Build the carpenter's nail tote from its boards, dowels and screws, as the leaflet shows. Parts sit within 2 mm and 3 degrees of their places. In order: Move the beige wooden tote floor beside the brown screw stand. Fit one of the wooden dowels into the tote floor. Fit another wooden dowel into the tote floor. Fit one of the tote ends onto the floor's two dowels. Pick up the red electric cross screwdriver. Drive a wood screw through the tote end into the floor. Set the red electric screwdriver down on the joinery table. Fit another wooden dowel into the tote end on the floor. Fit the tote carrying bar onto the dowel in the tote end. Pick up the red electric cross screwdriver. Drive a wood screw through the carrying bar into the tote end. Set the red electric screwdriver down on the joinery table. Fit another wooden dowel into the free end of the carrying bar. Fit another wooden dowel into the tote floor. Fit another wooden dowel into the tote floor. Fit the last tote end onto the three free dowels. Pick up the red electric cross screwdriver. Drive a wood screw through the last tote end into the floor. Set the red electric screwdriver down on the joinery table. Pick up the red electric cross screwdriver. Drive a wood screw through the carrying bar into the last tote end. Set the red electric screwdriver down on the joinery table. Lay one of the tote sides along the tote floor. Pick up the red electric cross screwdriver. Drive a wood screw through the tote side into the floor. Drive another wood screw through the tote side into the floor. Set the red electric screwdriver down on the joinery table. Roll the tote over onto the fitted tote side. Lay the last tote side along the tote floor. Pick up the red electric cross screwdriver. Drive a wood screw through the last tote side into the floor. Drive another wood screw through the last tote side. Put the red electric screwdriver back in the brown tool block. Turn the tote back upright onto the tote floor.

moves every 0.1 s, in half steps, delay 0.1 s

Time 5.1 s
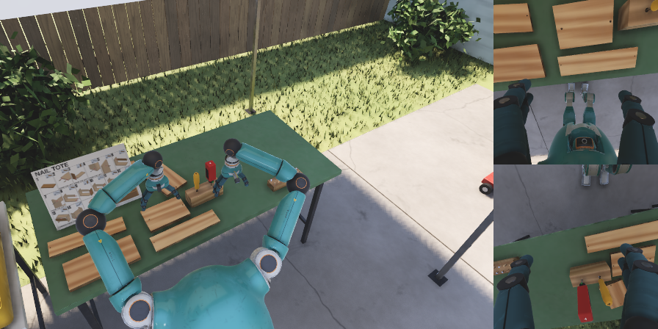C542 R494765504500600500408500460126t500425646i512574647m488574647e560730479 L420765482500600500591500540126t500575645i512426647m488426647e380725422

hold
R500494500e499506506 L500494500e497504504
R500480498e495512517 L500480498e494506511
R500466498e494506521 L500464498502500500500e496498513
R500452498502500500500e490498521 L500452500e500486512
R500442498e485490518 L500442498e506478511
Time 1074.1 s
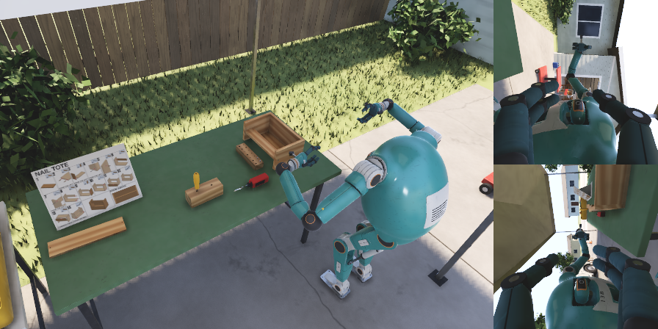C542 R683769666417500444499600500051t500465646i512533647m488534647e782791648 L603779585582501558501400500050t500534645i512467646m488467646e586795485

B502514500
B503516500
B503517500
B503518500
B503520500
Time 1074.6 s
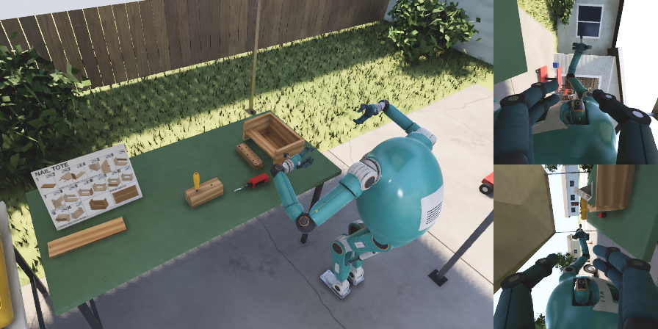C542 R674769662417500444499600500051t500465646i512533647m488534647e774791644 L595779581582501558501400500050t500534645i512467646m488467646e578795481

B504521500
B504523500
B504524500
B504525500
B505526500
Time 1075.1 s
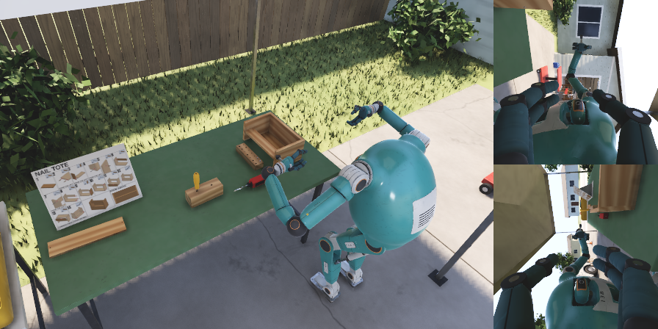C542 R663769657417500444499600500051t500465646i512533647m488534647e762791639 L584779576582501558501400500050t500534645i512467646m488467646e566795475

B505528500
B505529500
B505530500
B505531500
B505532500
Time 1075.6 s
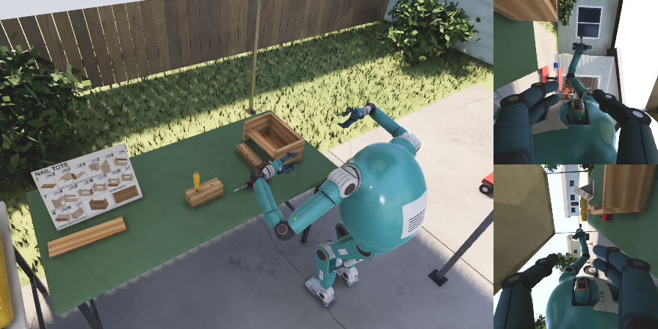C542 R649769650417500444499600500051t500465646i512533647m488534647e748791632 L569779569582501558501400500050t500534645i512467646m488467646e552795469

B506533500
B506534500
B506535500
B506535501
B506536501
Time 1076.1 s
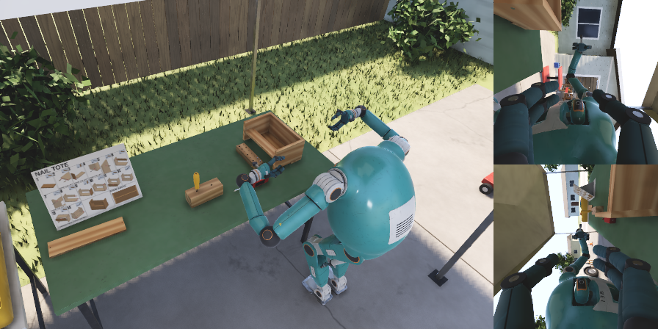C542 R631769642418500443499600500051t500465646i512533647m488534647e731791624 L552779561581501558501400500050t500534645i512467646m488467646e535795460

B506537500
B506538500
B507539500
B507539500
B507539500
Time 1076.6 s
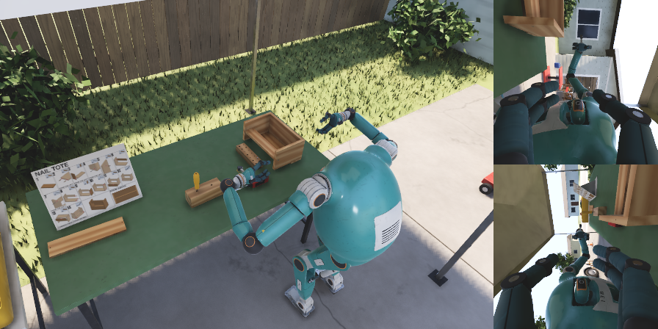C542 R612769633418500443499600500051t500465646i512533647m488534647e712791615 L533779552581501558501400500050t500534645i512467646m488467646e516795451

B507540500
B507541500
B506541500
B506541500
B507541500
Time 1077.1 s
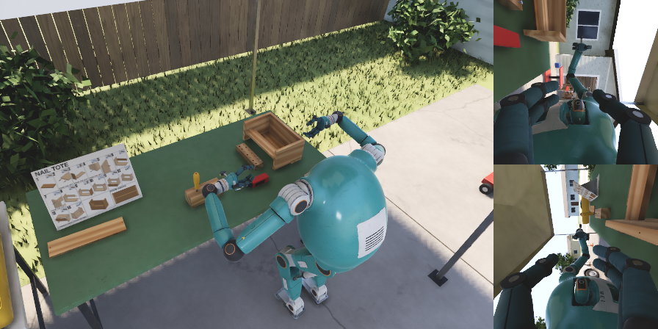C542 R592769623418500443499600500051t500465646i512533647m488534647e692791606 L513779542581501558501400500050t500534645i512467646m488467646e496795442

B507541500
B507541500
B507541500
B507541500
B507541501
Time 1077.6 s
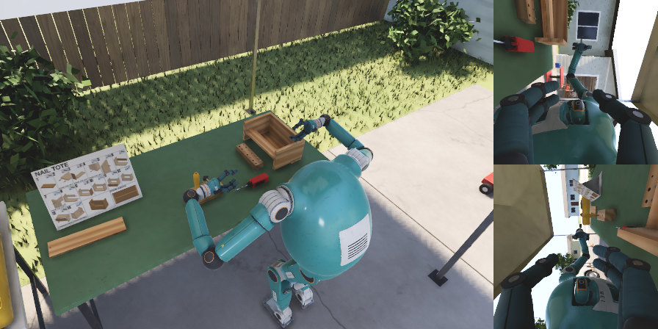C542 R572769613418500443499600500051t500465646i512533647m488534647e671791596 L493779532581501558501400500050t500534645i512467646m488467646e475795432

B507541501
B507541500
B507541500
B507540500
B507540500
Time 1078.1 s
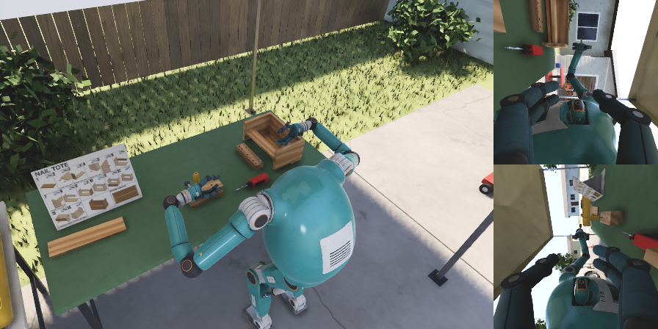C542 R551769604418500443499600500051t500465646i512533647m488534647e651791586 L472779522581501558501400500050t500534645i512467646m488467646e455795422

B507540500
B507539500
B506538500
B506537500
B506537500
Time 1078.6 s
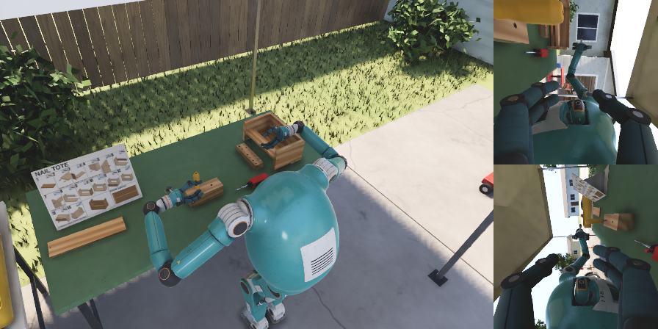C542 R532769594418500443499600500051t500465646i512533647m488534647e631791577 L453779513581501558501400500050t500534645i512467646m488467646e436795413

B506536500
B506536500
B506535500
B506534500
B506532500
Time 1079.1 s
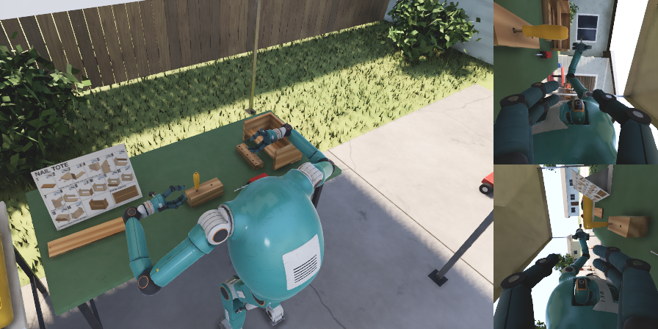C542 R514769586418500443499600500051t500465646i512533647m488534647e614791569 L435779505581501558501400500050t500534645i512467646m488467646e418795405

B505531500
B505531500
B505530501
B505528501
B505527500
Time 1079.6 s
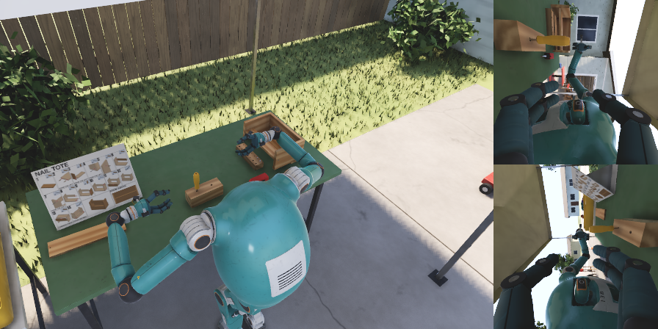C542 R499769579418500443500600500051t500465646i512533647m488534647e599791562 L420779497581501558501400500050t500534645i512467646m488467646e403795397

B505526500
B504525500
B504524500
B504522500
B503520500
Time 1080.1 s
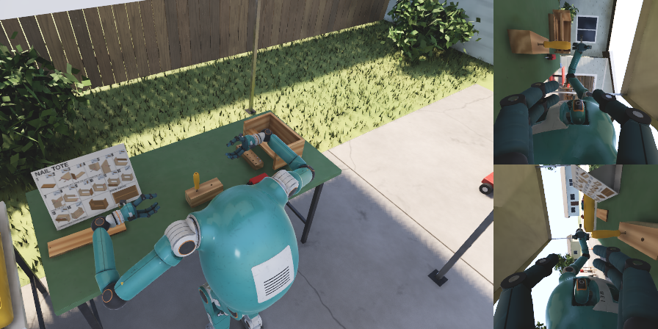C542 R487769573418500443499600500051t500465646i512533647m488534647e586791556 L408779492581501558501400500050t500534645i512467646m488467646e391795392

B503519500
B503518500
B503517500
B503515500
B502514500
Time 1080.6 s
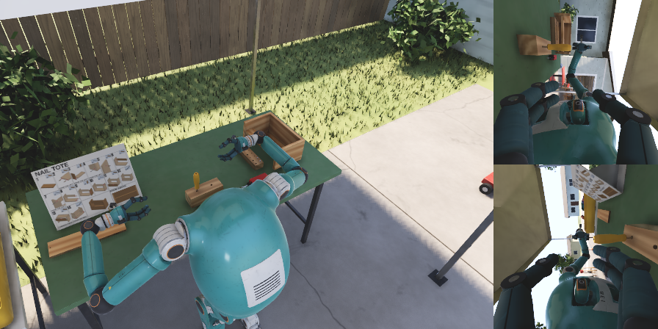C542 R478769569418500443500600500051t500465646i512533647m488534647e578791552 L399779488581501558501400500050t500534645i512467646m488467646e382795387

B502512500
B502510500
B502509500
B501508500
B501506500
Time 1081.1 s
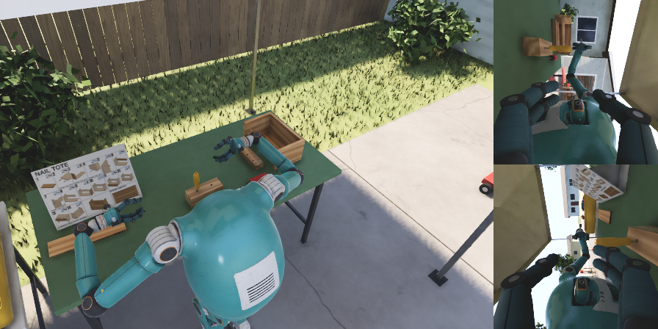C542 R473769567418500443499600500051t500465646i512533647m488534647e573791549 L394779485581501558501400500050t500534645i512467646m488467646e377795385

B501504500
B500503500
hold
hold
hold
